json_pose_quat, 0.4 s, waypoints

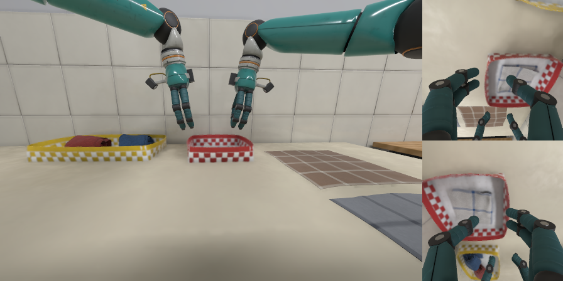R 621 -102 900, 3 20 -98, -100 1 -3, 46, tips 0 -32 146, 12 30 147, -12 31 147. L 598 42 903, 4 -19 -98, 100 -1 4, 46, tips 0 32 146, 12 -31 147, -12 -31 147. Base. Head -3 12. Camera 185 -4 934, 98 -5 -21, -5 -100 0
{"right": {"position": [0.621, -0.102, 0.900], "rotation": [0.082, -0.702, 0.705, 0.059], "gripper": 0.046, "thumb": [0.000, -0.032, 0.146], "index": [0.012, 0.030, 0.147], "middle": [-0.012, 0.031, 0.147]}, "left": {"position": [0.598, 0.042, 0.903], "rotation": [0.082, 0.708, 0.699, -0.051], "gripper": 0.046, "thumb": [0.000, 0.032, 0.146], "index": [0.012, -0.031, 0.147], "middle": [-0.012, -0.031, 0.147]}, "base": [0.000, 0.000, 0.000], "head": [-0.051, 0.210]}

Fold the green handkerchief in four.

{"right": {"thumb": [0.000, -0.033, 0.146], "middle": [-0.012, 0.032, 0.147]}, "left": {"position": [0.561, 0.114, 0.903], "rotation": [0.088, 0.705, 0.701, -0.064]}}
